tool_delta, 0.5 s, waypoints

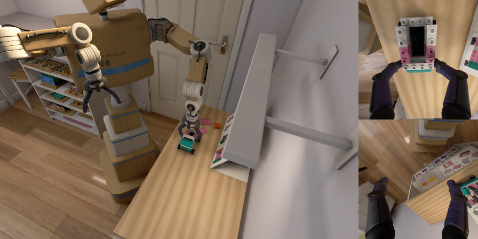R -315 580 670, 0 100 0, 89 0 46, 126, tips 0 -74 146, 0 74 147. L 89 793 682, -1 100 0, 91 1 -42, 56, tips 0 37 146, 0 -36 146. Base. Camera 1660, 3 70 72, 100 -5 0

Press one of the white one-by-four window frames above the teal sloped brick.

R500500500i500500500 L495500500500500500485t500469491i500545481 B500500500
